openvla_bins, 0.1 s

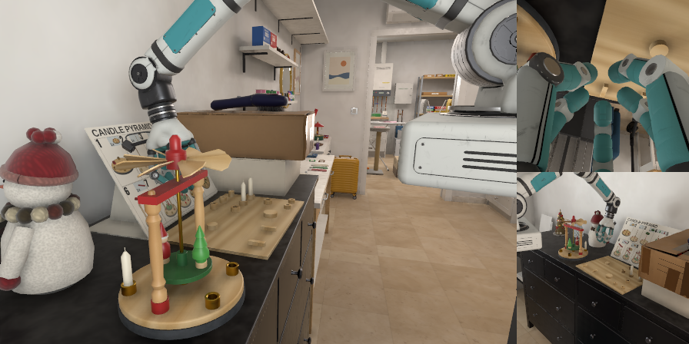R -168 31 722, 26 96 10, 83 -28 49, 28, tips 0 -22 146, 21 -7 147, 13 18 147, -13 18 147, -21 -7 147. Base. Camera 1291, 0 -98 -22

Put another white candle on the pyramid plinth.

133 123 140 132 114 125 45 128 128 128 128 128 128 128 128 128 128 128 128 128 128 128 128 128 128
